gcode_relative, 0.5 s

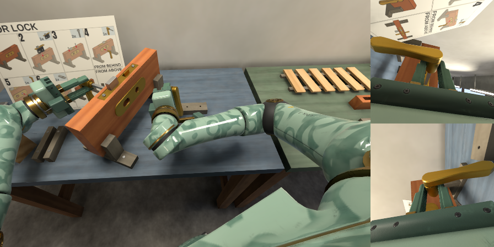R 551 -170 134, 89 -42 -20, -24 -6 -97, 23. L 684 51 149, 30 -95 -1, 1 -1 100, 23. Base. Camera 171 -34 494, 53 -28 -80, -46 -89 0

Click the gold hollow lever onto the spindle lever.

T1 G91 G1 X-9.5 Y25.0 Z2.4 A4.1 B-11.0 C-3.8 S0.0
T2 G91 G1 X-0.1 Y0.3 Z-0.2 A0.0 B0.0 C0.0 S0.2
